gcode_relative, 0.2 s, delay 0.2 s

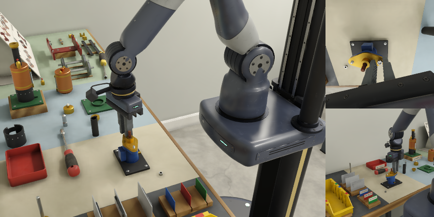R 430 -32 944, -1 0 -100, 27 -96 0, 16. Base. Camera 667 758 1519, -35 -78 -52, -91 40 0

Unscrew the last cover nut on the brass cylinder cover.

G91 G1 X0.6 Y-0.2 Z0.0 A0.0 B0.1 C-23.0 S16.2
